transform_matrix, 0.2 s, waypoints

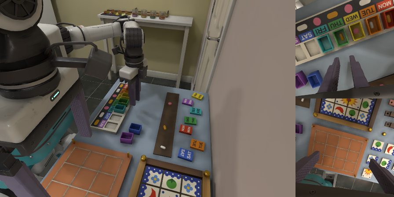R 318 -208 224, 0 0 -100, 0 -100 0, 128. L 355 185 58, 0 0 -100, 32 95 0, 26. Base. Camera 474 -357 504, -9 78 -62, 99 14 3
right matrix: 1.000 0.001 0.001 0.318 0.001 -1.000 0.000 -0.208 0.001 0.000 -1.000 0.224; gripper: 0.128
left matrix: -0.948 0.318 -0.004 0.355 0.318 0.948 -0.002 0.185 0.003 -0.003 -1.000 0.058; gripper: 0.026
base: 0.000 0.000 0.000

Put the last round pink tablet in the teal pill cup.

right matrix: 1.000 0.000 0.000 0.318 0.000 -1.000 -0.001 -0.209 0.000 0.001 -1.000 0.223
left matrix: -0.793 0.609 -0.004 0.394 0.609 0.793 -0.001 0.201 0.003 -0.003 -1.000 0.058
